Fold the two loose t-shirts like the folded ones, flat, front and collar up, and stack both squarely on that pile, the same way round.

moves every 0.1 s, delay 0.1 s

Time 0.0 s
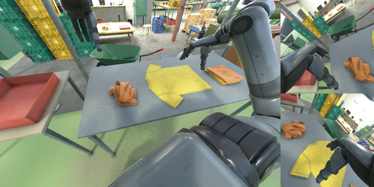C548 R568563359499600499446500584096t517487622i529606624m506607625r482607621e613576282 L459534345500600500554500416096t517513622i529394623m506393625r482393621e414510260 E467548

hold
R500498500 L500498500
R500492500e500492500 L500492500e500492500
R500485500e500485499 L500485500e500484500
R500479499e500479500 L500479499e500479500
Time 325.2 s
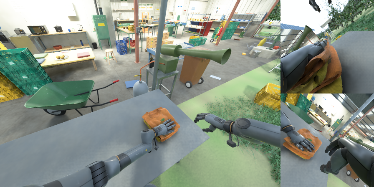C542 R598637326488597523455474585045t517516624i526578625m506578624r485578621e628539229 L553687340540588525426547452027t558397573i533359597m506347601r478356597e456621263 E500542

L499481501i500498498
L499480501t501500500
L498479503t499500500i500499498
L495479508500500500500t499500500i500499499
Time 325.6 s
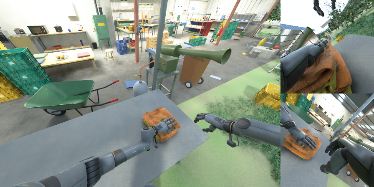C542 R599637326488597523455474585045t517516624i526578625m506578624r485578621e628539229 L553679340540588525426547452028t559397574i533358597m506347602r478356597e449620267 E500542

L493481514t499500500
L491487518t498499500i500501501
L489492520500499500500i500499500
L488497522t499500500
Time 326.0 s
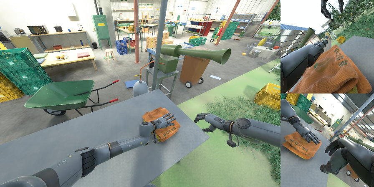C542 R599637326488597523455474585045t517516624i526578625m506578624r485578621e628539229 L549671347540588526426547452028t559397574i533358597m506347602r478356597e442615276 E500542

L487499524500499500500t501500500
L487500525500498500500t500500499i500501501
L487500525t500499500i500501500
L488501522500499500500
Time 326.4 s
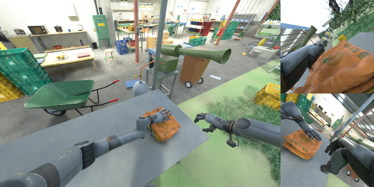C542 R599637326488597523455474585045t517516624i526578625m506578624r485578621e628539229 L544670357539588526427547450028t558397574i533358598m506347602r478356597e442612281 E500542

L489503520i500501500
L491511517t501500500i500501500
L493517515t499500500i500497496
L495521509
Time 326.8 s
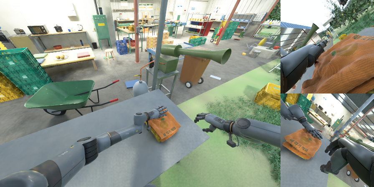C542 R599637326488597523455474585045t517516624i526578625m506578624r485578621e628539229 L540673365539588526427547450026t559397574i533362602m506347602r478356597e445610283 E500542

L497521505t497499500
L499520501t495498501
L500519500t498499500
L500518500i500501500e524495499
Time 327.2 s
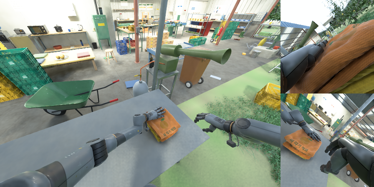C542 R599637326488597523455474585045t517516624i526578625m506578624r485578621e628539229 L538682368539588526427547450026t558396574i533360600m506347602r478356597e456611281 E500542

L500514500i500497496e522494501
Le513496500
L500503500t501501500i501495494
Li500500499
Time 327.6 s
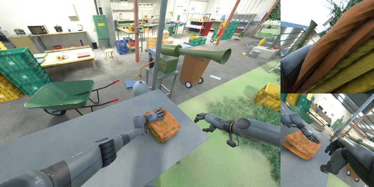C542 R598637326488597523455474585045t517516624i526578625m506578624r485578621e628539229 L538687368539588527427547450026t557396574i533360600m506347602r478356597e464609281 E500542

Li500499498
Li500499497
Lt501500501i501495492
Li500498495
